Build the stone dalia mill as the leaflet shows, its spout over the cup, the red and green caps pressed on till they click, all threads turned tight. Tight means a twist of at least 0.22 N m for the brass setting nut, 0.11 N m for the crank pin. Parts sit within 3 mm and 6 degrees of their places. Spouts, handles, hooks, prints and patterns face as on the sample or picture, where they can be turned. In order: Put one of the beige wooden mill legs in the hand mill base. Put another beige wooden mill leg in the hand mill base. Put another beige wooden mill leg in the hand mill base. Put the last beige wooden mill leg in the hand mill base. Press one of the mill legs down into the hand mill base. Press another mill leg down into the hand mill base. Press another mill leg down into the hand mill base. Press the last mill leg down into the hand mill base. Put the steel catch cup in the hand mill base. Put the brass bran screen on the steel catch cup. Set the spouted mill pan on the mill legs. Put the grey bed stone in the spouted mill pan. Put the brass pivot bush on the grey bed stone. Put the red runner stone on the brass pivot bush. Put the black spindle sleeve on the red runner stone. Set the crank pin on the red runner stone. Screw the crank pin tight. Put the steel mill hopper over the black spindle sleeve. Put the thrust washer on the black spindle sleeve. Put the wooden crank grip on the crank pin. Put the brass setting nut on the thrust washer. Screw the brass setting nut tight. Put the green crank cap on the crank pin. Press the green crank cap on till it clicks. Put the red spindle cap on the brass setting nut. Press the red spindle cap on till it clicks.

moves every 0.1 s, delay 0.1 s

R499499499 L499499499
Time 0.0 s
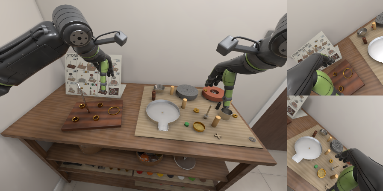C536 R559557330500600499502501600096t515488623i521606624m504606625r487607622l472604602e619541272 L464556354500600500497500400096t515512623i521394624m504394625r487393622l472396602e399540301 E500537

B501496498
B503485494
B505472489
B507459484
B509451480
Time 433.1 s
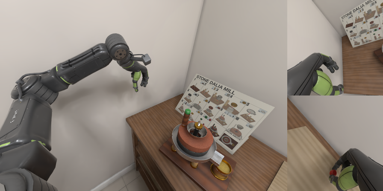C535 R684640268500600501567500574003t514533623i516559624m507544566r490540559l479540553e623570191 L496572371500600500443500418040t515481625i524426625m506426625r490460566l478461559e413552330 E528536

R454479523t505525489i504476489m500501498r500501499l500501499
R453478524t505524490i504478490r500501499l500501499
R453479524t504522491i504479491
R453479523t503521492i503480492r500501499
R453479524r499501499e503498514
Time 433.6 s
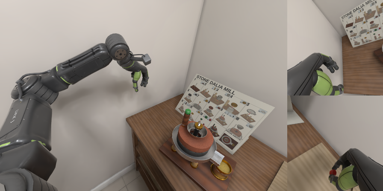C535 R658627282500600500567500574004t516533623i517560625m507545563r490542557l478542551e624567190 L496572371500600500443500418040t515481625i524426625m506426625r490460566l478461559e414552330 E528536

R453479524500500500500r499502499e503500517
R453479524
R452480523t503520493r500501500
R453479523
R453479523
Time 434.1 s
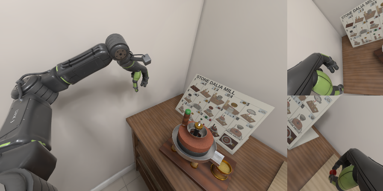C535 R636617293500600500567500574004t516533623i516560625m507545563r490543556l478542551e625568198 L496572371500600500443500418040t515481625i524426625m506426625r490460566l478461559e414552330 E528536

R453479524
R453479523e498500540
R453479523
R453479523
R453479523
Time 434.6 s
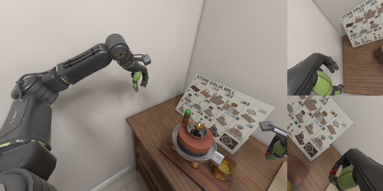C535 R609605308500600500567500574004t516533624i516559624m507545563r490543556l478542551e624570223 L496572371500600500443500418040t515481625i524426625m506426625r490460566l478461559e414552330 E528536

R453479523
R454480523e483493547
R454480522e479490547
R454479522e476490545
R454479522e474481543
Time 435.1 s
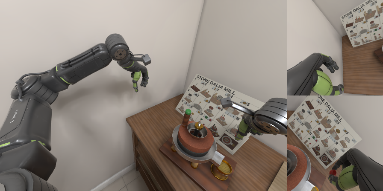C535 R587596320500600500567500574004t516533624i516559624m507545563r490543556l478542551e617567243 L496572371500600500443500418040t515481625i524426625m506426625r490460566l478461559e414552330 E528536

R454479522e473468539
R455481522501500500500e472466535 Le501498500
R461489519e474473527
R469500515e477484521 Le502503501
R483507508e486496512
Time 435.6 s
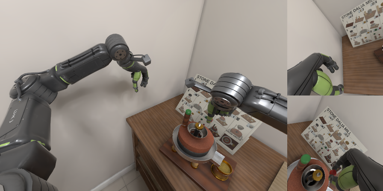C536 R561588333500600500567500574004t516533624i516559624m507545563r490543556l478542551e601552265 L496572371500600500443500418040t515481625i524426625m506426625r490460566l478461559e414552329 E528536

R495513501e497506503
R501507499t502520492
hold
R500501498
Rt502522492i504479491
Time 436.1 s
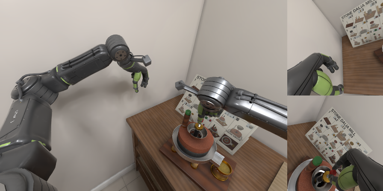C535 R558592335500600500567500574004t516533623i516560625m507545563r490543556l478542551e599554266 L496573371500600500443500418040t515481625i524426625m506426625r490460566l478461559e414552329 E528536

hold
Rt502523491i504478490
R502499498
R503499497
hold
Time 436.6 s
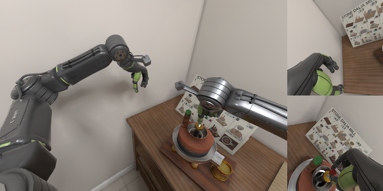C536 R558592335500600500567500574003t513534623i522559625m507545563r490543556l478542551e600554266 L496573371500600500443500418040t515481625i524426625m506426625r490460566l478461559e414552329 E528536

Rt509528487i498473485
Rt512529486i499471484
Rt513524490i498476488m500500499
R499500498500500499500t514516495i500484494m500501498r500501498l500501499
R498502497501500497500t512510498i499492498
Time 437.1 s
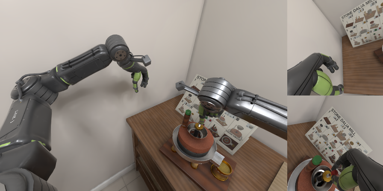C536 R559592335500600500567500574002t511534623i518558624m507545563r490543556l478542551e600554266 L496573371500600500443500418040t515481625i524426625m506426625r490460566l478461559e414552329 E528536

R497504497502500495500t508509498i499493498r500500499l500500499
R497505497502500494500t502507498i499493498m500500501
R497505497501500495500t497505498i501494498r500500501l501499501
R499506497t496505498r500500501
R500506498t497506498i501493497
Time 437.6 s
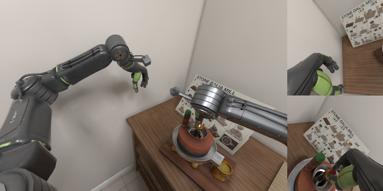C536 R557594334508600502567493574004t521533624i516560625m507546562r490543555l478542550e598554267 L496573371500600500443500418040t515481625i524426625m506426625r490460566l478461559e414552329 E528536

R501505498t498509498i501491497
R500505498t500514495i502486495m500499501
Rt501521492i504480492
Rt502525489i505475489
Rt502528488i505471486
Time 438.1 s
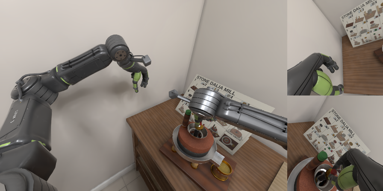C536 R557596334509600503567492574003t517535623i517560625m507545563r490543556l478542551e598555268 L496573371500600500443500418040t515481625i524426625m506426625r490460566l478461559e414552329 E528536

Rt502526488i504471485
Rt500508497i503487494m500500502r500499502l500499501
R501501497t498492503i499504502m500497504r500496504l501497503
Rt497479504i497517503m500499507r500499505l500499504
Ri498517502m500500506r500499503l500499503
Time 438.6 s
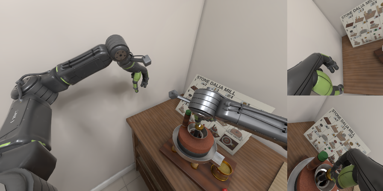C536 R557597334509600503567492574000t518543621i519554623m507544565r490542558l478541552e598555267 L496573371500600500443500418040t515481625i524426625m506426625r490460566l478461559e414552329 E528536

Rt498485502i497516501m500501505r500501505l500501504
Ri499506500m499500504l501499504
Ri499501500m499500503l501499504
Rr500500502
Rm500500501
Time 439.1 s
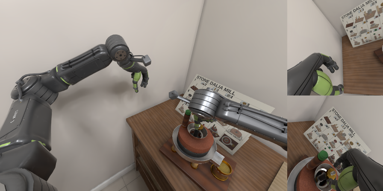C536 R557597334509600502567493574020t515523624i515572625m506543573r490541564l479539559e598556268 L496573371500600500443500418040t515481625i524426625m506426625r490460566l478461559e414552329 E528536

R500498498r500499501
Rr500499501
hold
hold
hold
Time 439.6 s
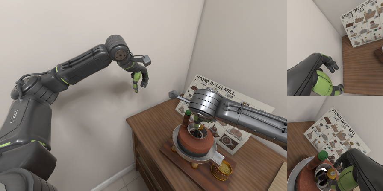C536 R557597334508600502567493574020t515522624i515572625m506543574r490540566l479539559e598556268 L496573371500600500443500418040t515481625i524426625m506426625r490460566l478461559e414552329 E528536

hold
hold
hold
hold
R500498499t500497500i500502500
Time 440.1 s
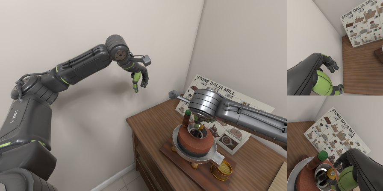C536 R557597334509600502567493574020t515522624i515572625m506543574r490540566l479539559e598556268 L496573371500600500443500418040t515481625i524426625m506426625r490460566l478461559e414552329 E528536

hold
R500497499i500502500
R501496498
R501492498
R502487498
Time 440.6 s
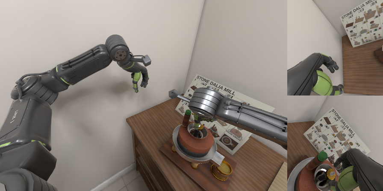C536 R557595334508600502567493574024t515520624i515574625m506543574r490540566l479539559e598555268 L496573371500600500443500418040t515481625i524426625m506426625r490460566l478461559e414552329 E528536

R507479495
R515473491500498501500
R529477485500495501500
R540485480499494502500e533494466
R546490477499494502500
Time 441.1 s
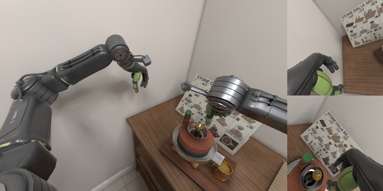C536 R568585328507600502563494578024t515520624i515574625m506543574r490540566l479539559e608550258 L496572371500600500443500418040t515481625i524426625m506426625r490460566l478461559e414552329 E528536

R546490476499493502500
R545489477499493502500
R544490478499493502500
R544490478499493502500
R545490477499493501500e517499455
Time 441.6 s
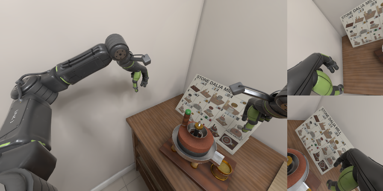C535 R589580318503600502553497585024t515520624i515574625m506543574r490540566l479539559e619551239 L496572371500600500443500418040t515481625i524426625m506426625r490460566l478461559e414552330 E528536

R546490477499493501500
R545490478499493502500
R541490479499494502500
R534492482499495501500
R524494487500496501500
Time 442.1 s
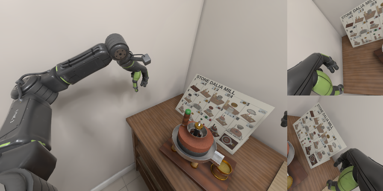C535 R614575306500600500542500591024t515520624i515574625m506543574r490540566l479539559e626552214 L496572371500600500443500418040t515481625i524426625m506426625r490460566l478461559e414552330 E528536

R515496492
R506498496500499500500
hold
hold
hold
hold
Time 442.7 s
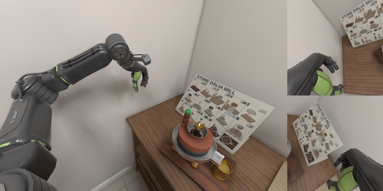C535 R618574304499600500540500592024t515520624i515574625m506543574r490540566l479539559e626552211 L496572371500600500443500418040t515481625i524426625m506426625r490460566l478461559e414552330 E528536

hold
R499499500
hold
R499499499
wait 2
B499497495
B494489482
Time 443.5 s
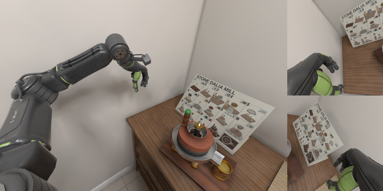C535 R618574304499600500540500592024t515520624i515574625m506543574r490540566l479539559e626552211 L496572371500600500443500418040t515481625i524426625m506426625r490460566l478461559e414552330 E528536

B487478464
B482469448
B479464440
B479464441
B482468449
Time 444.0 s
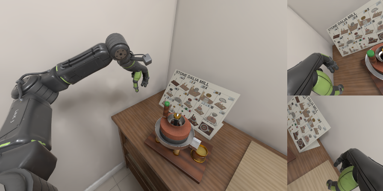C536 R618574303500600500540500592024t515520624i515574625m506543574r490540566l479539559e626552209 L497571370500600500443500418040t515481625i524426625m506426625r490460566l478461559e414552329 E528536

B488478464
B494490482
hold
hold
hold
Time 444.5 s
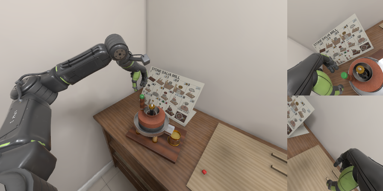C535 R617574305499600500539500592024t515520624i515574625m506543574r490540566l479539559e626552213 L495572372500600500443500418040t515481625i524426625m506426625r490460566l478461559e413552330 E528536

hold
hold
R501499496500500500500
hold
hold
